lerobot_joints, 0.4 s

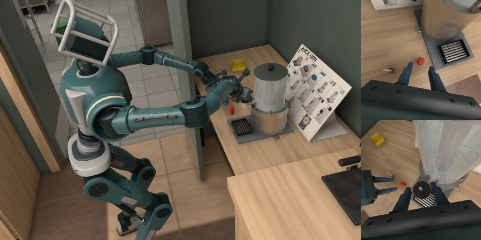R joints 102 38 -112 84 -90 38 18, 642 -144 186, 54 35 -76, 54 -84 0, 51. L joints 76 18 -88 71 69 -51 17, 626 8 81, 43 -36 -83, -64 -77 0, 40. Torso joints 347. Base. Camera 6 -1206 1080, 22 75 -63, 92 -37 -12
{"right_j1.pos": 102.4, "right_j2.pos": 37.6, "right_j3.pos": -112.2, "right_j4.pos": 84.2, "right_j5.pos": -90.0, "right_j6.pos": 37.5, "right_j7.pos": 17.7, "right_grip.pos": 46, "left_j1.pos": 76.3, "left_j2.pos": 18.5, "left_j3.pos": -88.0, "left_j4.pos": 71.1, "left_j5.pos": 68.7, "left_j6.pos": -50.7, "left_j7.pos": 17.0, "left_grip.pos": 37, "t1.pos": 346.9, "forward.pos": 0.0, "left.pos": 0.0, "turn_left.pos": 0.0}

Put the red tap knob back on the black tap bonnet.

{"right_j1.pos": 94.9, "right_j2.pos": 38.8, "right_j3.pos": -101.7, "right_j4.pos": 75.4, "right_j5.pos": -69.7, "right_j6.pos": 43.7, "right_j7.pos": -21.8, "right_grip.pos": 46, "left_j1.pos": 76.3, "left_j2.pos": 18.5, "left_j3.pos": -88.0, "left_j4.pos": 71.1, "left_j5.pos": 68.7, "left_j6.pos": -50.7, "left_j7.pos": 17.1, "left_grip.pos": 37, "t1.pos": 347.0, "forward.pos": 0.0, "left.pos": 0.0, "turn_left.pos": 0.0}
